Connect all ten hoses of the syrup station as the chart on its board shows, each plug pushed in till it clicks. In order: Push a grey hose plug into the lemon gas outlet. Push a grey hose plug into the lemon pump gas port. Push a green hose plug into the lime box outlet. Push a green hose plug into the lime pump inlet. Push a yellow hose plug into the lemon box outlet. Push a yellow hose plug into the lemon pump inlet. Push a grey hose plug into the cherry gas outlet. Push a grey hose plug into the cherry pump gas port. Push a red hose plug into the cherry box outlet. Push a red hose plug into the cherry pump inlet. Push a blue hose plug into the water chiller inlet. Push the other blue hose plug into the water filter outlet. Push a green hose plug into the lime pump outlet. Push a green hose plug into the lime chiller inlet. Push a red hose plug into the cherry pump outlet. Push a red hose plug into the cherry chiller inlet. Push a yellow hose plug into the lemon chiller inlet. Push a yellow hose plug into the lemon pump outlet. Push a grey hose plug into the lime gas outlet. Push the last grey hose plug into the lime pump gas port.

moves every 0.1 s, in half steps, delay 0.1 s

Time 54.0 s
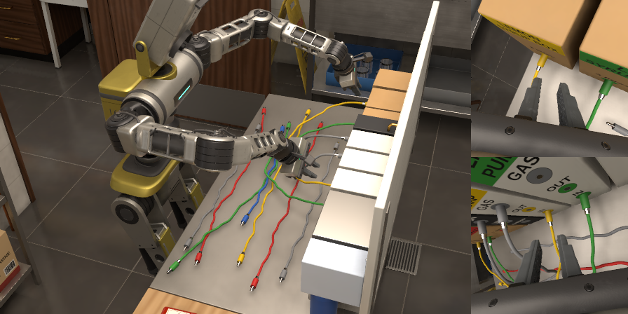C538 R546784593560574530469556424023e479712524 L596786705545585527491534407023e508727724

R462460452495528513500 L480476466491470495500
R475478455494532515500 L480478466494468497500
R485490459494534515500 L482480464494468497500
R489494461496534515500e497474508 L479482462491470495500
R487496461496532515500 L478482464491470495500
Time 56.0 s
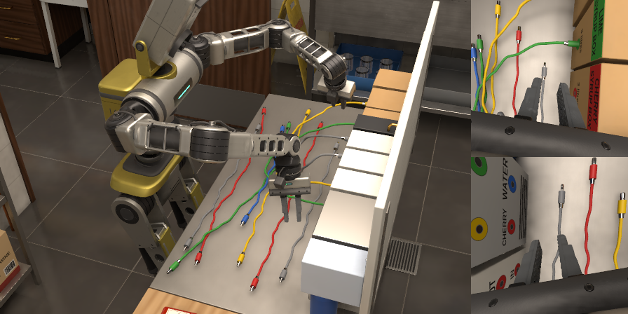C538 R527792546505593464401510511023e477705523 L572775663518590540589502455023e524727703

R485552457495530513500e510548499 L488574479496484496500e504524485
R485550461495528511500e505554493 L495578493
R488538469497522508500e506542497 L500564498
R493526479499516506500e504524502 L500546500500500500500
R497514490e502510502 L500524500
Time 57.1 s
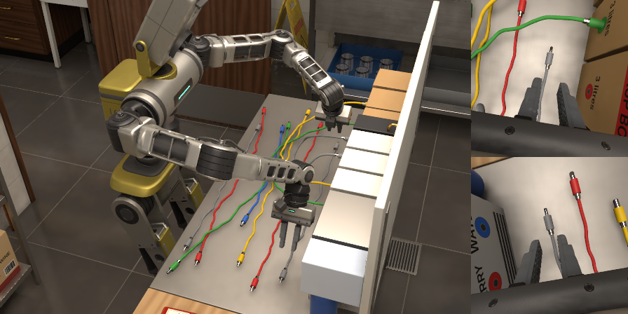C538 R523806535484591461407500537023e480719524 L570795659515590540594500465023e525735699

R500516498489498505500 L506538517
R498528496483496506500e517532522 L509556525
R497540488479496507500e515548522 L509566529e496510504
R491548479485498506500e505558509 L512568531e493526505
R491550473492498503500e494552497 L511576541e491534505
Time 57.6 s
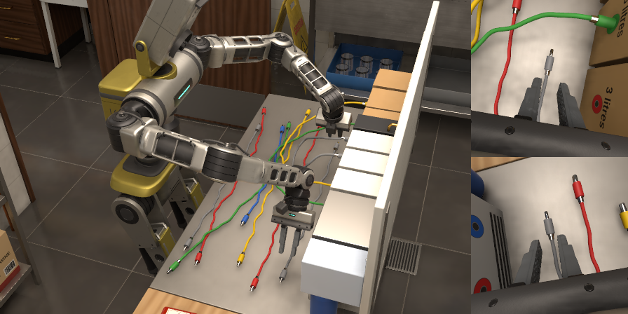C538 R523812533481584450406500535023e483725528 L572805663516591538593499464023e524737700

R493544475 L512586551
R496534482 L516568536
R492524485 L509546521502498502500
R494516487 L503526512
R497508494 L503514508
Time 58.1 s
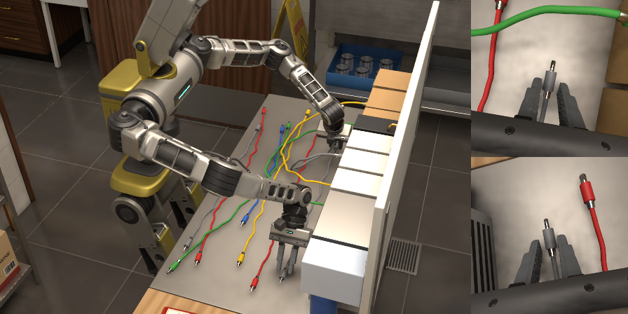C538 R520822527481582447406500534023e481734527 L574822671516591539593500463023e522745700

R500504498
hold
hold
R500498502498500500477 L500500500500498500477
hold
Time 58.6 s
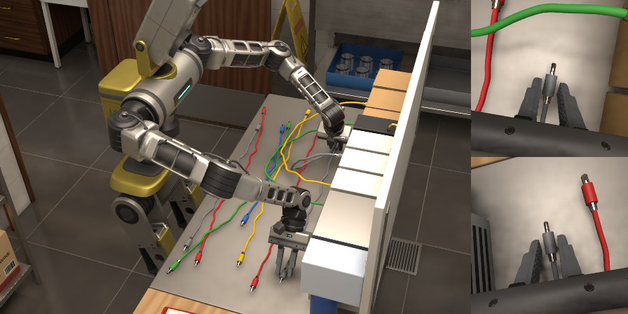C538 R520824526481582447406500534023e481735527 L575824672516591539593500464023e522745700

hold
hold
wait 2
R498486502502496500500 L496478500496506500500
R496468504500490500500 L490452501492514499500
R493448507500484500500 L486424500487520495500
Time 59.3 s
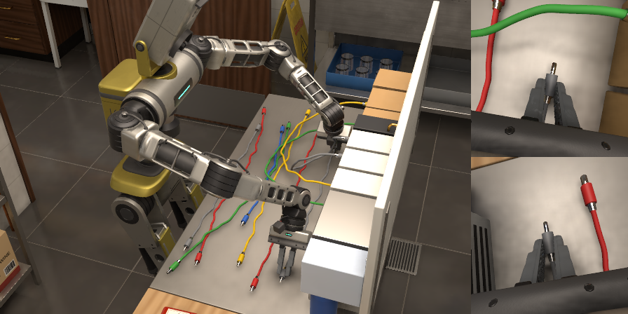C538 R520822527481582446406500533014e481734526 L574822672517591538593499462014e522745702

R491434507500480502500 L482408498485526494500
R491426509500478502500 L478400499483528494500
R487424514500478500500 L474402501483530494500e456454568
R486424518500476500500 L468410504483532494500e449458564
R484426520500474500500 L464420506483532494500e441466563
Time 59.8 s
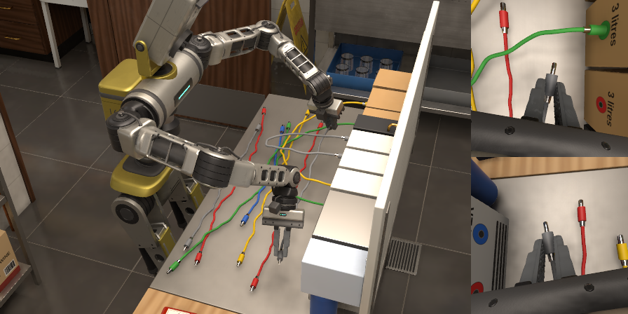C538 R518805529492582444401500515014e477720520 L569798672530593520580487442014e512733719

R483430524498472500500 L463428508483532492500e434472560
R481436528498472500500 L461436511483532492500e428474559
R480440533500474502500 L463444510483532494500
R478446537500474502500 L469452508483534494500
R482452536500472500500 L474462503481534494500
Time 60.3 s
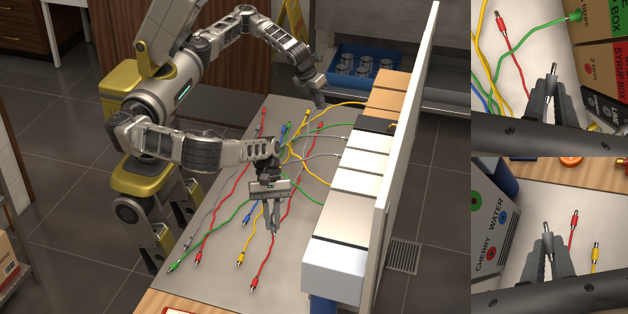C538 R513786537507582443401500489014e472706517 L559780674539592495559471424014e494726734

R486458536500472500500 L480470500481532494500
R492464535500472500500 L486478498483532492500
R498468534498472502500 L489486495483534492500
R504470532500472500500 L495494493483534494500
R508474531500472500500 L501500490483532494500
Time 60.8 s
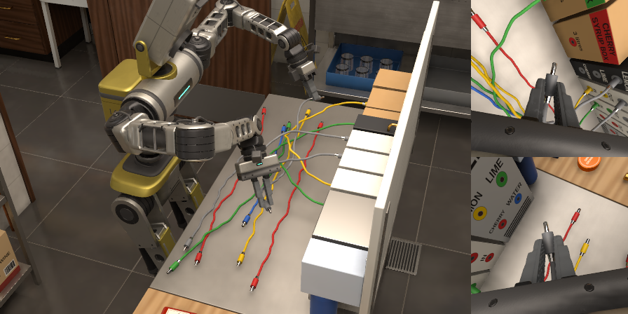C538 R509776546520582446406501465014e469698518 L554773674540587471534457417014e480723741

R513478529500472500500 L505506487483532492500
R517484526500472500500 L507510487481532492500
R523486525500472500500 L511518487481532492500
R527488525500472500500 L516524482483532492500
R531492523500472500500e501492506 L519530476485532492500
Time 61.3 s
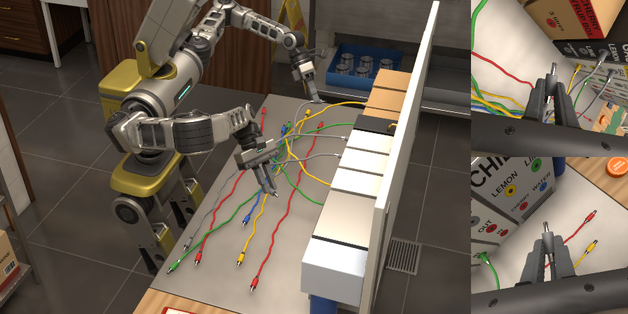C538 R513769555535582454420500440014e468695519 L555775670532576444503440420014e478723741

R533496520500472500500 L520538467485532492500
R537500520500472500500 L523552453485528494500
R541504519502472500500 L523564437487524495500
R544506517502472502500 L522568427492516497500
R548508517500472500500 L519568423
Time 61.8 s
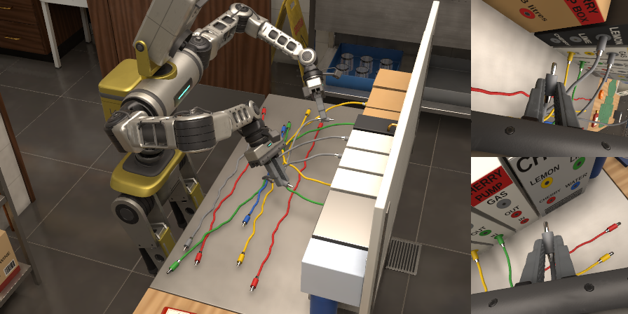C538 R523768561546582465439500421014e469695520 L562788659519565427478430432014e493728735

R552516516500472500500 L517568422500502498500
R556526512500474500500 L517566422e560532445
R559536505500476500500 L515562424e554530443
R557546501500482500500 L514556432e544532447
R544544497500490500500 L510544450
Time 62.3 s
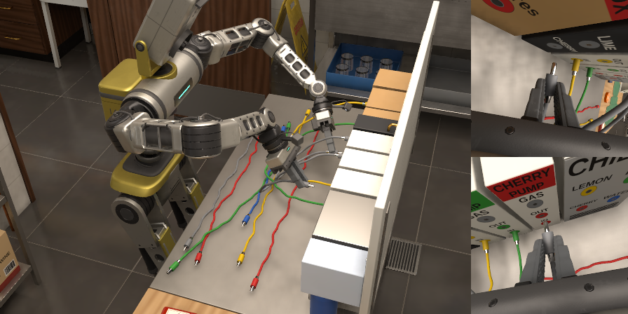C538 R536773564552582476458500409014e473700521 L567804640517564425475429434014e510736721

R530536495502494498500 L506526469
R516520496 L502512486
R504506498500500500500
hold
hold
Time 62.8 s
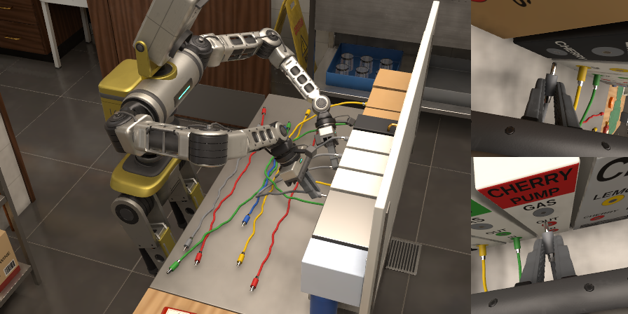C538 R545782564554582480466500406014e476706522 L569813630518564425475429434014e515741715

R506500497 L506500497502504504500
R511502495 L513500494503508508500
R513502494500500502500 L515500492503508508500
R512502497 L511500493503506508500
R508500497 L508500497
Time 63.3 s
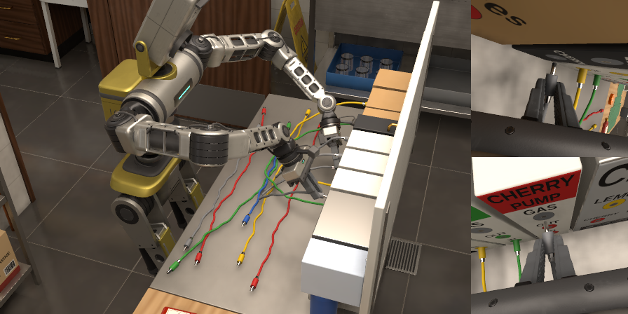C538 R547782563554582480465500406014e476707522 L571813629512565425475429434014e517742711

hold
L500500500
hold
hold
hold
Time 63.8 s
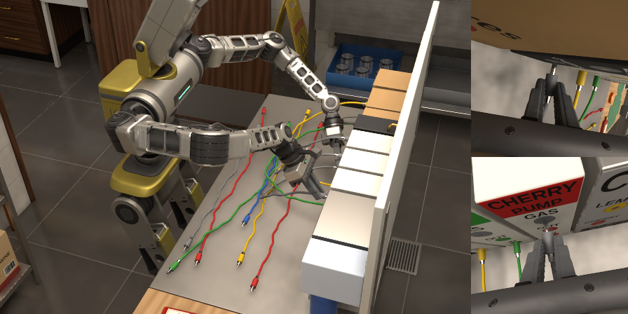C538 R548782562553582480465500406014e476707523 L572813629510566426476429434014e518742710

hold
hold
hold
hold
hold
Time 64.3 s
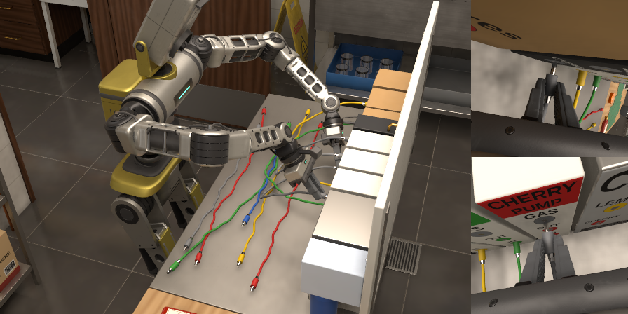C538 R548782562553582480465500406014e476707523 L572813629510566426476429434014e518742710

hold
hold
R508498497500502500500 L508500497500502500500
R514498496 L513500494
R512500497 L511500495500502500500
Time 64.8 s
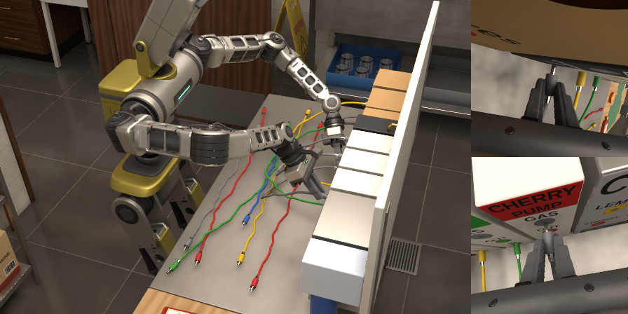C538 R549782562553582480465500406014e477707523 L573813628509566426475429434014e518742709

hold
hold
R511498495500500498500 L513498494
R519498490500500496500 L521496491500498498500
R525496487497502494500 L529492489500496496500
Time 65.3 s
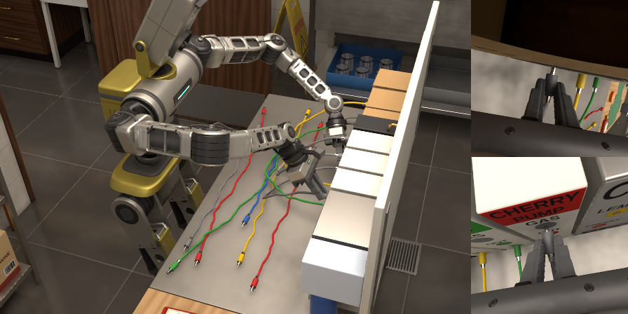C538 R550782562553582480465500406014e477708523 L574813628508567426475429434014e519743708

R526494483497502492500 L531490490497494494500
R532492480497502490500 L539488487495492491500
R535490476495502491500 L543484485495490491500
R534492478489504493500 L537484488491492493500e499516494
R530492478483504496500 L537486486483492496500e493530495
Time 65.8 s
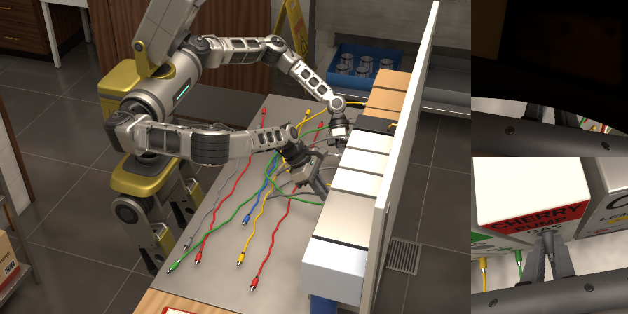C538 R552782561554581479465500406014e477708524 L576813627509567426475429434014e520744705

R530494478480504498500 L537486486475492497500e491538493
R528494479476502499500 L536486484474492499500e489540491
R528496479478502499500 L536486484478492499500e491536489
R530496478484504498500 L536486484481492496500
hold
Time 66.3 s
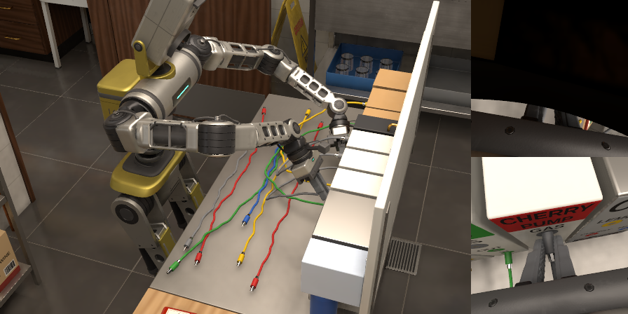C538 R552782561550580467465484408014e481707530 L576813627505555417479419445014e517752705

R530496478493502495500
hold
hold
R522496483497502494500 L527490487495494495500
R515498488498502496500 L517494492498496496500
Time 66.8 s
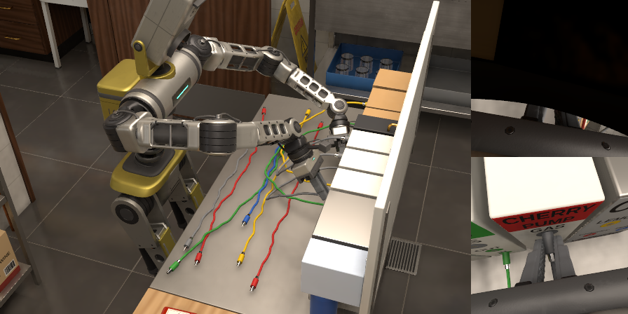C538 R552782561549580465465482408014e482707532 L576813627505553416480418447014e517754705

R507498495500502498500 L509496495500498498500e494508503
R504498498500502500500 L504498498500500498500
R502500498 L504500498500500500500
R502500498500500500510 L504500498500500500510
L504500498500500498509
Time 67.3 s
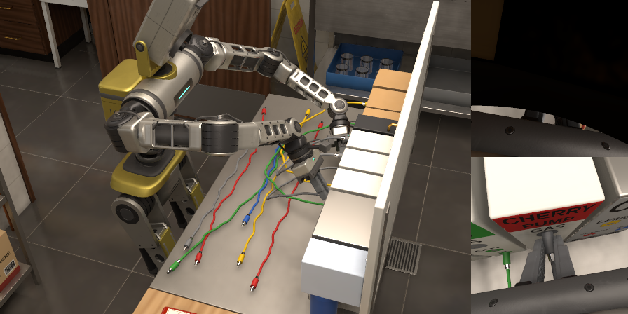C538 R552782561549580465465482408014e482707531 L576813627505554416480418446019e516754705

hold
hold
R498498502 L498498502
R493486507 L498490516
R483472512 L498478534
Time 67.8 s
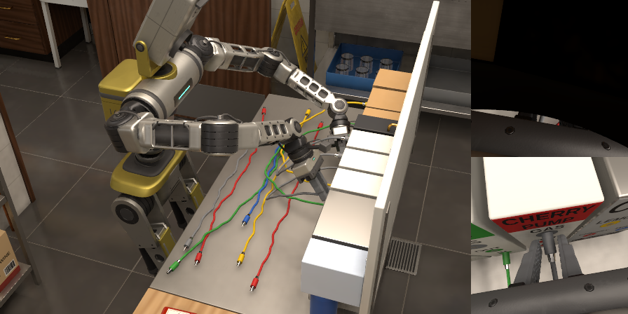C538 R552782561549580465465482408024e482707531 L576813627505554416479418446023e516754706

R472458515500504500500 L499462559
R464452516500508500500 L497452575
R461456509502516500500e486464502 L496446585
R460466499504522498500 L496446587
R464480488504526498500 L498442587
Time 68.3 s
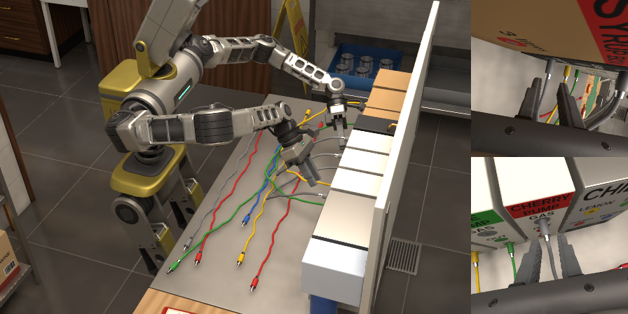C538 R543771564547580462457483411024e479699531 L575801646505554416479418446023e510748717

R472494483506528499500 L496444585502498502500
R476502481506528499500 L495446579508490503500
R476504481504526500500 L494450569513480505500
R477506478504526498500 L492458551517474506500
R477508478504526498500 L494468535519472508500
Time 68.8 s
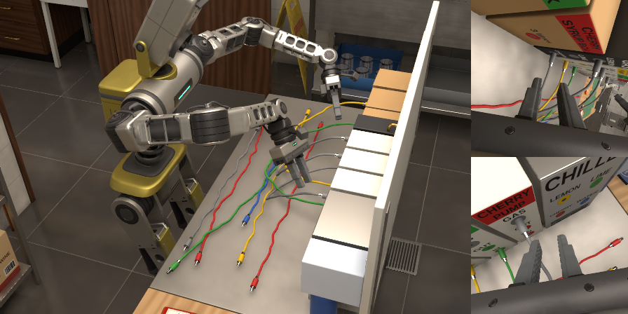C538 R536769559537581455436488424024e477697529 L573786667513560421488422439023e501736729

R477510478504526500500 L495478523521472508500
R477510478504526500500 L494482519521470508500
R475512479506526497500 L492486517519470508500
R475514477506526497500 L492488517519470506500
R477516476504526500500 L494490519519472506500
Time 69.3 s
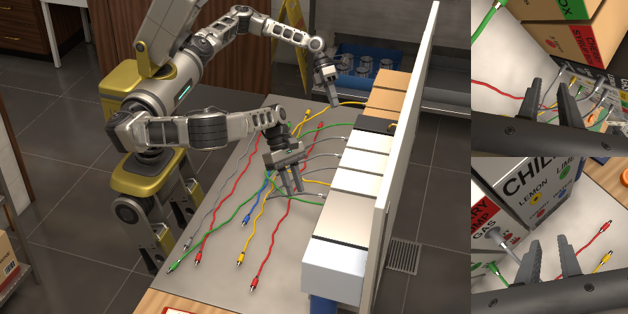C538 R529772553527583451419492442024e476698526 L571781673527575440512435425023e492728735

R475518479504526500500 L494492519519472508500
R475518479504528498500 L492496519519470508500
R475520477504528498500 L492498521521470508500
R475522479506526499500 L492500521521470508500
R475524479506526499500 L492504519519470508500
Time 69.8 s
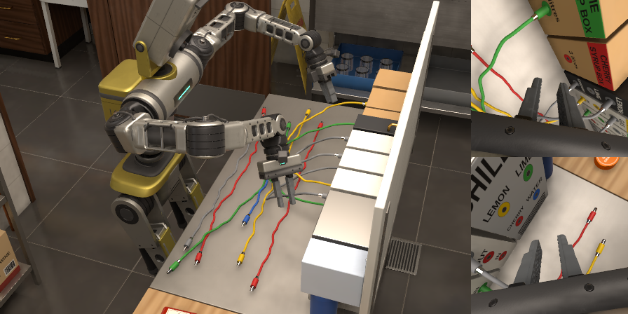C538 R522777547515585449407495465024e474701523 L569779679535586464537452421023e489725737

R475526477504526498500 L490508521519470506500
R473528477504526498500 L490512521521470506500
R473530477504526500500 L490514521521470508500
R473532477504526500500e492510487 L492516521519472508500
R475534477504526498500e490514483 L492520521519472508500
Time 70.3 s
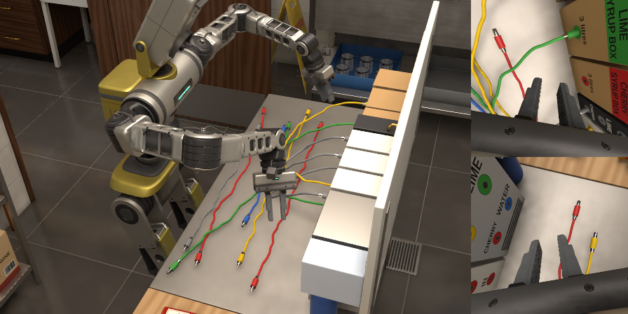C538 R515785540503587450401497489024e472706518 L567782685536593491561469427023e491727736

R475536477506526497500e488522479 L488526521521470506500
R473540475506526499500e488520481 L488530521521470506500
R473540475504526500500e488522481 L490532521519470508500
R473542477504526498500e486526480 L491536523519470508500
R473544477506526497500e486526482 L488540521521472508500e530514478
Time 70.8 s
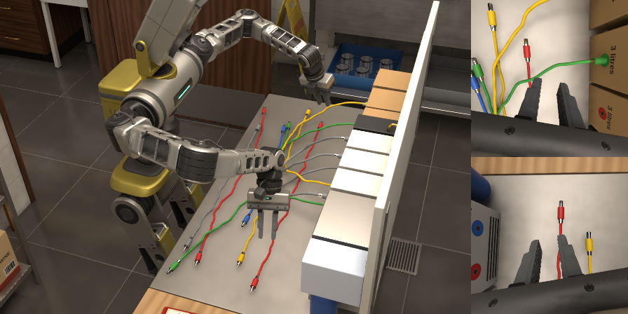C538 R508796534493589455401499514024e469711513 L564790691528594517581486444023e497730732

R475540479504524498500 L488546521521472506500
R480534482504520498500 L490550521519472506500
R484526488502514500500 L492556517515478506500
R489518491502510500500 L495550509510486503500
R493508495502506500500 L496530504
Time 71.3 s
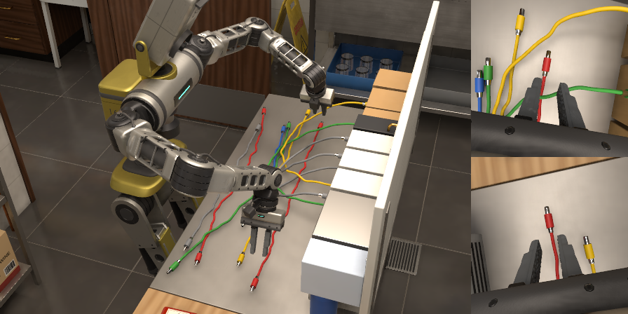C538 R503805529486590459405500532024e466717509 L561803696516591538593499463023e504736726

L498510502
L500500500500500500500
L500500500
R502504498 L500502500
R503518490 L503518508
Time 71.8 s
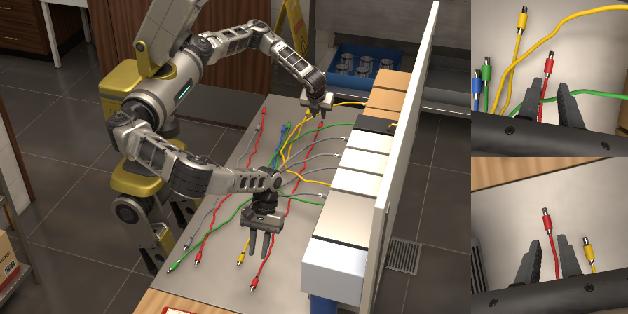C538 R502806528486591460406500534024e465717508 L561806696515590540594500465023e505737725

R502536482500498500500 L506536515
R499552476e493542491 L506550519500500502500
R495560472e489550489 L509554523e502508496
R491554475 L507552523e502514496
R494542483 L506544519
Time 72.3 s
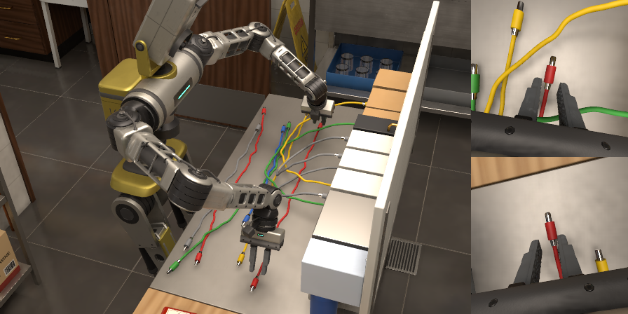C538 R502818522485591460406499533024e464725507 L563817701514590540594501465023e506740724

R497530488 L506534513498498500500
R497520490 L503522510
R497510494 L503510506
L500504502
hold
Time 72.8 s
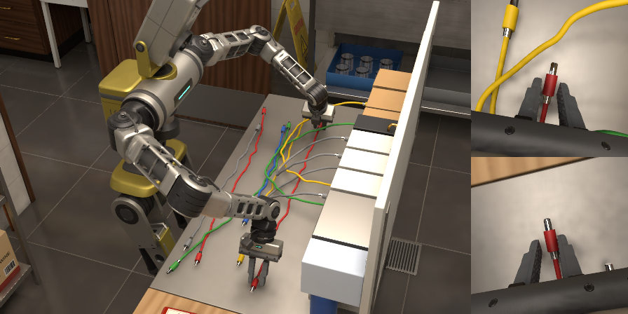C538 R501824520486591460406500533024e464730507 L564824704514591540594501466023e506742723

R500500500500500500476 L500500500500500500477
hold
hold
hold
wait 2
R498478504502494496500e482496488 L498480498500506500500
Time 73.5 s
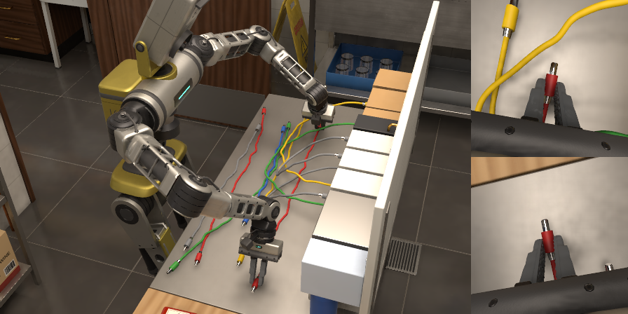C538 R501824520486591460406500533014e463730507 L564824704514591539594501466014e506742723

R499452506501486494500e467482476 L496456496500514500500
R497426506503478490500e456464469 L494432497500520500500
R495410511505474489500 L493420495500526500500
R496402515507470487500 L491410493500530500500
R494406515507468487500 L487408491500530500500
